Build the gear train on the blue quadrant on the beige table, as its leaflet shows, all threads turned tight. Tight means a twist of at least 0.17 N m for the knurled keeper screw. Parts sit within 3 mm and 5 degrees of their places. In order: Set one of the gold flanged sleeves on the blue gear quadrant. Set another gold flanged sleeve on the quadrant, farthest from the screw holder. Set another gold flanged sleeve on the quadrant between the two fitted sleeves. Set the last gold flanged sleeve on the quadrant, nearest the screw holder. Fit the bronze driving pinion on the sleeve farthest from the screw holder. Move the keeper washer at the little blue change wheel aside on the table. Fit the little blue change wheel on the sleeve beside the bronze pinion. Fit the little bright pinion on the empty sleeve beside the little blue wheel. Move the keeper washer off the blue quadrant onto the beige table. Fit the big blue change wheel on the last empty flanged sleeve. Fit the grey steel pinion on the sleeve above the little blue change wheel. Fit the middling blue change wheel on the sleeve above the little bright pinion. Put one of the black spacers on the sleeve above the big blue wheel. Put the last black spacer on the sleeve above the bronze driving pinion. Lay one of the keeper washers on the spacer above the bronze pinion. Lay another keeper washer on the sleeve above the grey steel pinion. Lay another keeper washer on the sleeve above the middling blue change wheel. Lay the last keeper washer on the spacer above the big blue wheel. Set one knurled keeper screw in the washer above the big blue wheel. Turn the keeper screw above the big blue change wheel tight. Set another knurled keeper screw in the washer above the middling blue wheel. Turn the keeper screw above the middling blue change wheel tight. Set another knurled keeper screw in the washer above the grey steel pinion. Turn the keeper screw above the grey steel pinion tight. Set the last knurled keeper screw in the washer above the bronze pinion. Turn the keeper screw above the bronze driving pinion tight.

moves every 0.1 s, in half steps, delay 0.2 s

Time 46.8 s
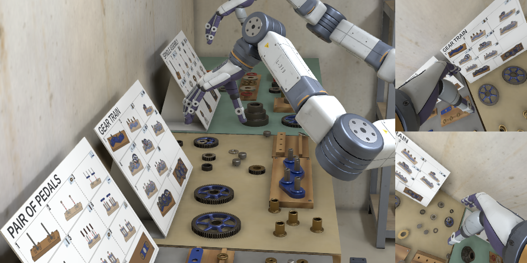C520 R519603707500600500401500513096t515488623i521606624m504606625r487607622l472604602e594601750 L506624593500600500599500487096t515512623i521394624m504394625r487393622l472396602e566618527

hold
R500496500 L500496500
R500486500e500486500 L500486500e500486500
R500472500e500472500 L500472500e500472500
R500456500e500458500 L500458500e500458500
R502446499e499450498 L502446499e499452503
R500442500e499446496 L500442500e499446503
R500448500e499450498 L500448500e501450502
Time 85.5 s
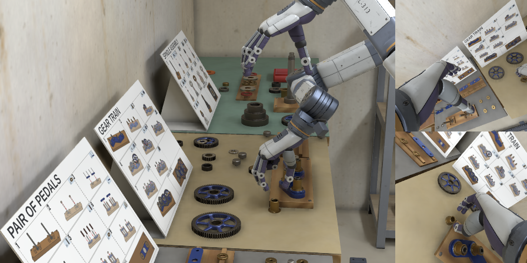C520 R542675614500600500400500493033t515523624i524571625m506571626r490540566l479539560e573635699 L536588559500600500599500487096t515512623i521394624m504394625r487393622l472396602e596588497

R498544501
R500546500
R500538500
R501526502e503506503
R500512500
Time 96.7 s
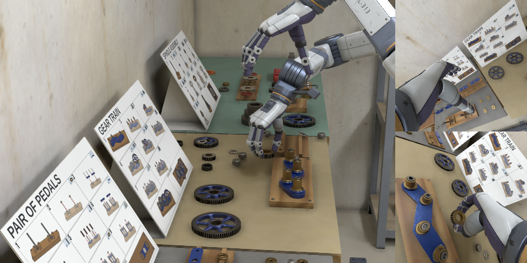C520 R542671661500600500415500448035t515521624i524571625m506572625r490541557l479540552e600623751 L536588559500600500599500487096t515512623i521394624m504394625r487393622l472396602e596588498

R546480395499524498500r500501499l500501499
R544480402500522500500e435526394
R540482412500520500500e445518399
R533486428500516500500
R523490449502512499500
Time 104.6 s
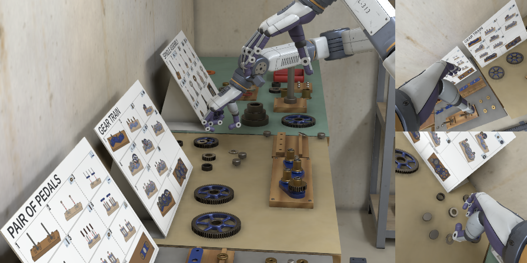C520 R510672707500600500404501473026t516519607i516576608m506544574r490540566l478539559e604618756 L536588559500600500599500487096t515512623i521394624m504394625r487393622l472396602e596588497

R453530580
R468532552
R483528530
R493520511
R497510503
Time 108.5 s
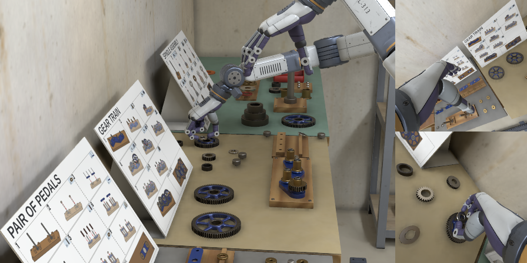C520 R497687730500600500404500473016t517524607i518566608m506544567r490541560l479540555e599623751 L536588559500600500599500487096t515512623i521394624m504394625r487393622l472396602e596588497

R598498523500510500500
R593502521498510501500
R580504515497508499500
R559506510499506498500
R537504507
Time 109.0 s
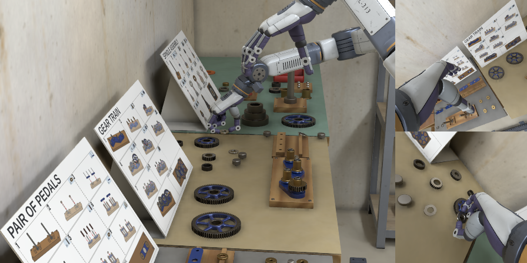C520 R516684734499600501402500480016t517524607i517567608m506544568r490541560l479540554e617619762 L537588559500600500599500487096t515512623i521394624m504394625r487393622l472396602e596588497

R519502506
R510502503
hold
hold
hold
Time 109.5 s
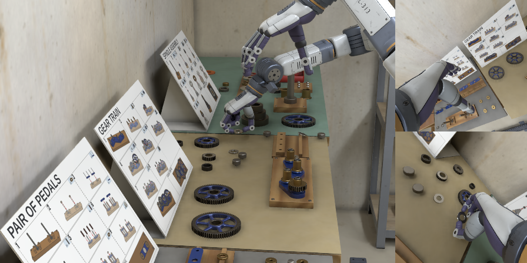C520 R525684735500600500402500483016t517524607i517567608m506544568r490541560l479540554e625616765 L536588559500600500599500487096t515512623i521394624m504394625r487393622l472396602e596588497

R500512500
R500526500e495502498
R502540499
R500540500
R502534499500502500500
R499520498
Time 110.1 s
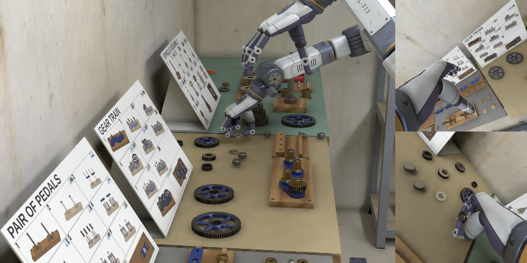C520 R525689735500600500402500482016t517524607i517567608m506544568r490541560l479540554e624617765 L536588559500600500599500487096t515512623i521394624m504394625r487393622l472396602e596588497

R500510500
hold
hold
Rt499501500i500498500
R500500500t500499500i500499500
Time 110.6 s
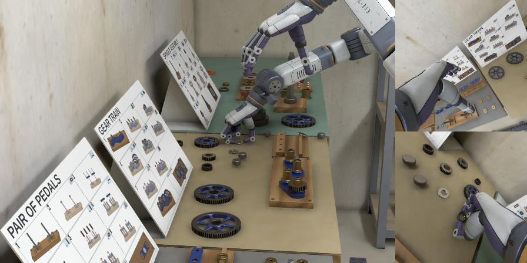C520 R526694735500600500401500483016t517524606i517567608m506544568r490541560l479540554e623619764 L536588559500600500599500487096t515512623i521394624m504394625r487393622l472396602e596588497

Rt500498500i500502500
Rt500495501i500505500
Rt499494500i499509500m500500502r500500502l500500501
Rt500496500i499509500m500500504l500500502
Rt500499499i499507499m500500505r500499503
Ri499504500r500499503l500500502
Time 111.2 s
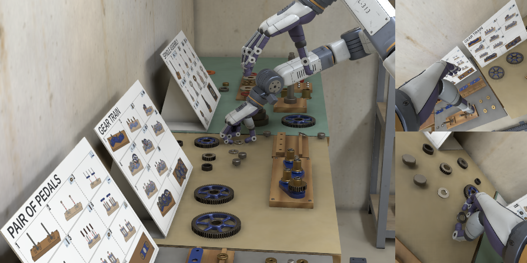C520 R526694735500600500401500483024t516519607i517573608m506544569r490541561l478540555e624619764 L536588559500600500599500487096t515512623i521394624m504394625r487393622l472396602e596588497

Ri500501500m500500502r500500502
R500498500i500498500m500500501r500500502l500500502
R500490500m500500501r500500502
R500476500
R498454501l501499501
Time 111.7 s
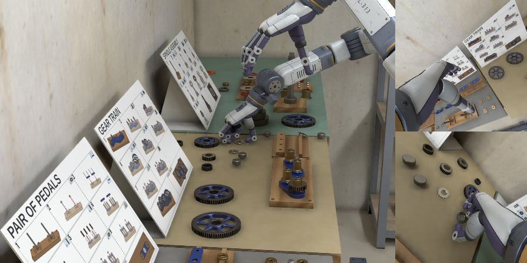C520 R526693735500600500401500483027t517518606i516577607m506544574r490540565l478540558e624619764 L536588559500600500599500487096t515512623i521394624m504394625r487393622l472396602e596588497

R500432500
R500418500
R500412500
R500416500
R500422500
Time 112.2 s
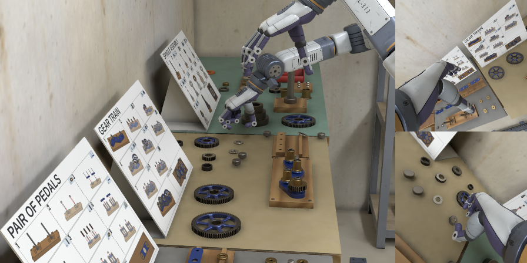C520 R526679735500600500401500483026t517518606i516576607m506544574r490540566l479539559e625615766 L536588559500600500599500487096t515512623i521394624m504394625r487393622l472396602e596588497

R500438500
R500456500
R500474500
hold
hold
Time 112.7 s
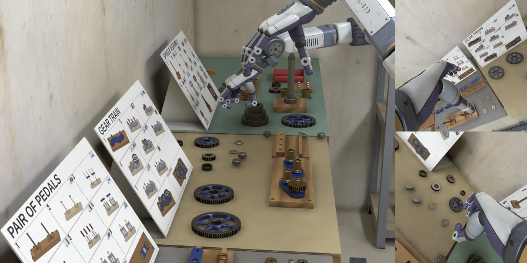C520 R526664735500600500401500483026t517518606i516576607m506544574r490540566l479539559e627610767 L536588559500600500599500487096t515512623i521394624m504394625r487393622l472396602e596588497

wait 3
Rt500500501i500501502m500500501
Rt501495509i500507511m499501512
Rt501486516i501518517m499509532
Rt499476515i505524513m499538546
Rt500476507i507519505m501559536
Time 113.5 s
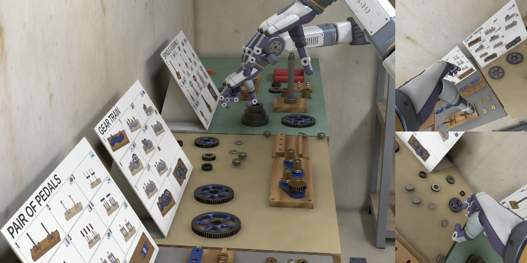C520 R526663735500600500401500483032t517515612i516582616m505543583r490540566l479539559e627609767 L536588559500600500599500487096t515512623i521394624m504394625r487393622l472396602e596588497

Rt499486501i504507501m501543516
Rt498493498i503503499m501527501
Rt498497499
hold
hold
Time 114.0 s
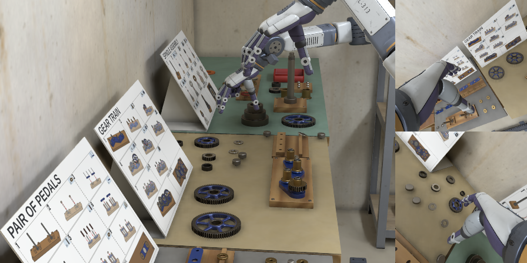C520 R526663735500600500401500483096t516489623i523605625m506603626r490540566l479539559e627609767 L536588559500600500599500487096t515512623i521394624m504394625r487393622l472396602e596588497

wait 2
R487504500t500508501i500492501m500494500
R471510498
R445520497t500506501i500495501m500494500e451514482
R423528495
R411536495
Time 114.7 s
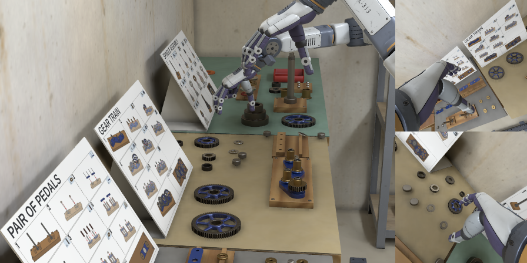C520 R522664735500600500401500483090t515495624i523598625m506601625r490540566l479539559e625610767 L537588559500600500599500487096t515512623i521394624m504394625r487393622l472396602e596588497

R411542495
R428546497
R450544497
R474536499
R487522500
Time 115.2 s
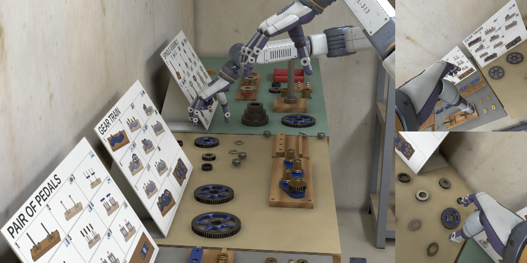C520 R503674734501600500401501483088t515495624i523598625m506599625r490540566l479539559e607617758 L536588559500600500599500487096t515512623i521394624m504394625r487393622l472396602e596588497

R496512501
hold
R500502500
hold
hold
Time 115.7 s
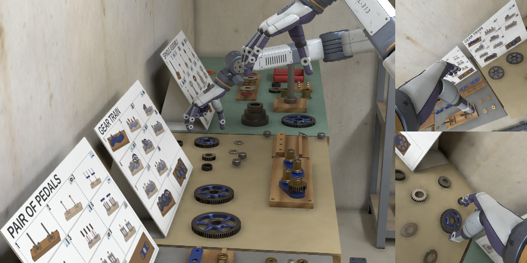C520 R500678734500600500401500483088t515495624i523598625m506599625r490540566l479539559e604620755 L536588559500600500599500487096t515512623i521394624m504394625r487393622l472396602e596588497

R500514500
R503530501
R503544501
R500546500
R499538498
R500526500
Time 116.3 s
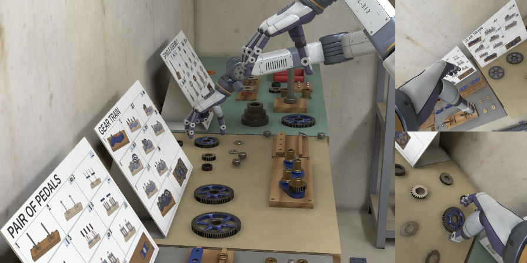C520 R501684735500600500401500483088t515495624i523598625m506599625r490540566l479539559e604621754 L536588559500600500599500487096t515512623i521394624m504394625r487393622l472396602e596588497

hold
hold
hold
Rt500507500i500494500m500494500
Rt500513500i500488500m500488500
Rt500512500i500489500m500488500
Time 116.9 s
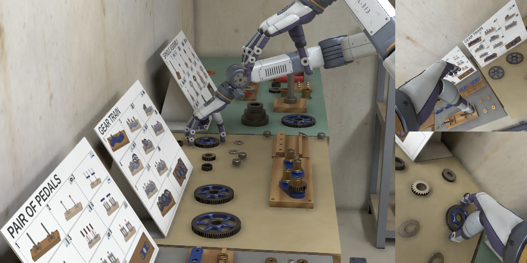C520 R501689734500600500401500483087t515496624i523598625m506599625r490540566l479539559e603624753 L536588559500600500599500487096t515512623i521394624m504394625r487393622l472396602e596588497

Rt500503500i501500500m500499500
R500500500t500510501i500498501m500497500r500501498l500500499
Rt501520500i499493501m500492500r500500497l500500497
R500498500t501526498i499489500m500488499
R500486500t501524498i499489500r500500497l501500497
R499470498t501525497i499487499m500486498r500500497e501482508
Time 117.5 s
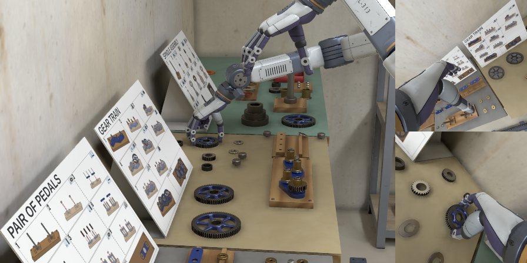C520 R501689734500600500401500483069t515506625i524590626m506590625r490540564l479539558e603624753 L536588559500600500599500487096t515512623i521394624m504394625r487393622l472396602e596588497

R506456487r500500497l500501498
R517454470r500500497l500500498
R536458442l500500498
R548462416r499501498l500501498
R558470399
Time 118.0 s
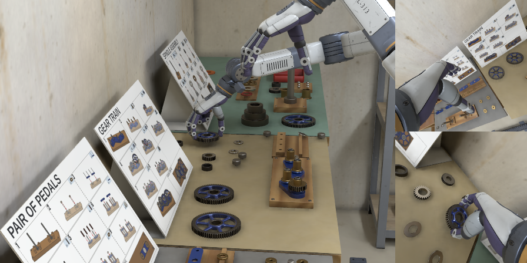C520 R502682732500600500401500483067t515507625i524589625m506590625r491540560l479540554e605621755 L536588559500600500599500487096t515512623i521394624m504394625r487393622l472396602e596588497

R561476394
R559480397r500501498l500501499
R559480395e497504497
R559480395e488506492
R559480395r500502499l500500499e482510487
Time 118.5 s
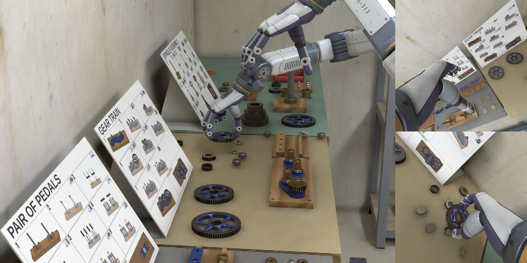C520 R515676709500600501401500483067t516506625i524589625m506589625r490541557l478541552e609620758 L536588559500600500599500487096t515512623i521394624m504394625r487393622l472396602e596588497

R559480397e478514482
R561480394e471520474
R559480397e464520467
R561480394e457524460
R559480397e453524454
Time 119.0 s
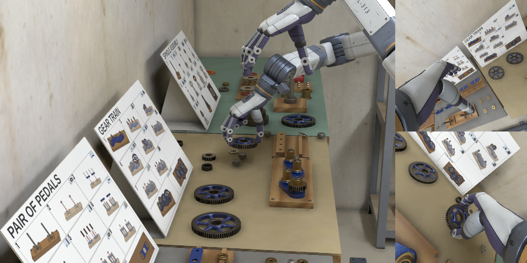C520 R529671683500600500401500483067t515506625i524589625m506589625r490543556l478542551e604623754 L536588559500600500599500487096t515512623i521394624m504394625r487393622l472396602e596588497

R559480397e447524443
R559480397e442524432
R558480397e441524424
R550484411e449522427
R541486427e458516434
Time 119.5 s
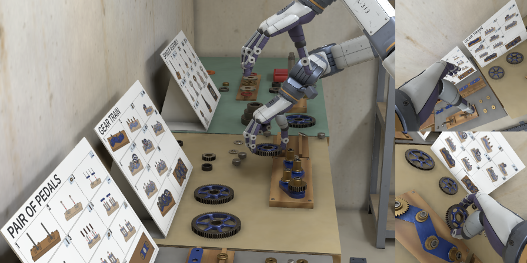C520 R544667658500600500401500483067t516506625i524589625m506589625r490543556l478542551e592629741 L536588559500600500599500487096t515512623i521394624m504394625r487393622l472396602e596588497

R529490451
R517492470
R508496486
R504496492t500525497
hold
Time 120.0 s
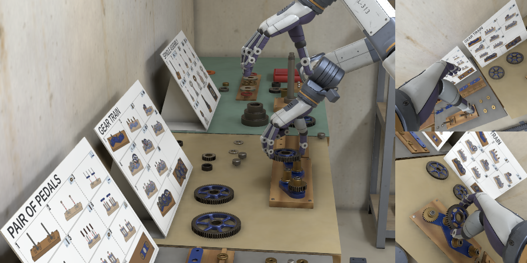C520 R552664642500600500401500483067t516506625i524589625m506589625r490543556l478542551e583633727 L536588559500600500599500487096t515512623i521394624m504394625r487393622l472396602e596588497

hold
hold
R503510501
R503524501
R503536501
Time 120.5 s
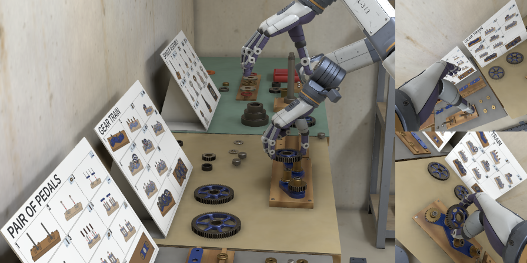C520 R553664640500600500401500483067t515506624i524589625m506589625r490543556l478542551e582633726 L536588559500600500599500487096t515512623i521394624m504394625r487393622l472396602e596588497

R500540500
R502538499
R500536500
R500530500
R500528500
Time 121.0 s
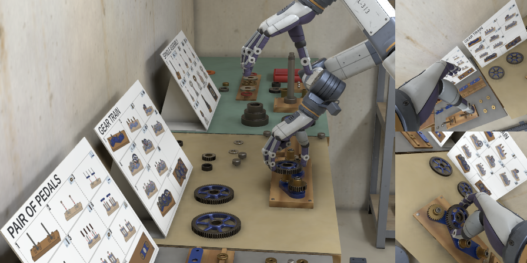C520 R553673640501600500401501483067t515506624i524589625m506589625r490543556l478542551e585637727 L536588559500600500599500487096t515512623i521394624m504394625r487393622l472396602e596588497

R500520500
R500516500e503500503
hold
hold
hold
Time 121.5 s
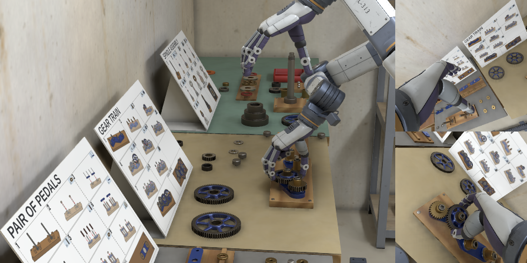C520 R553679640501600500401501483067t515506624i524589625m506589625r490543556l478542551e588640727 L536588559500600500599500487096t515512623i521394624m504394625r487393622l472396602e596588497

hold
R500500500t500513499i500494500m500493499
Rt500501500i500500501m500499500
Rt500498500i500502500m500502500
Rt500496500i500504500m500504500
Rt500493500i500507499m500507500r500499502l500499501
Ri500504500m500505500r500497503l501498505
Rt500497500m500501500r500498506l500499504
